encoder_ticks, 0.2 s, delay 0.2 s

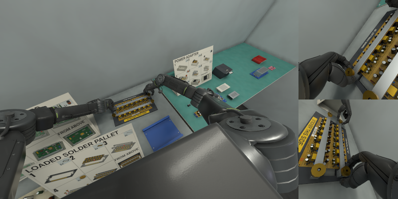R joints 41 35 -53 60 85 -49 -54, 578 -228 846, 0 -1 -100, 56 83 -1, 35, tips 13 16 105, 20 64 106, 5 63 105, -8 34 55, -18 33 50. L joints 77 21 -125 78 32 -34 89, 573 78 847, 0 0 -100, -97 26 0, 19, tips 14 -24 104, 20 -55 104, 5 -56 105, -8 -34 48, -18 -34 44. Torso joints 840. Base. Camera 121 -30 1499, 52 -23 -83, -40 -92 0
2520,2451,1450,2732,3011,1486,1430,35,13,16,105,20,64,106,5,63,105,-8,34,55,-18,33,50,2927,2282,622,2930,2412,1660,3062,19,14,-24,104,20,-55,104,5,-56,105,-8,-34,48,-18,-34,44,840,0,0,2048

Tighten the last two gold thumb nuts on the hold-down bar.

2532,2438,1453,2701,3046,1455,1353,34,13,16,105,20,62,105,5,62,106,-8,34,55,-17,33,50,2942,2298,595,2905,2476,1830,2846,5,12,-34,101,20,-52,104,5,-51,103,-8,-34,48,-18,-35,43,840,0,0,2048
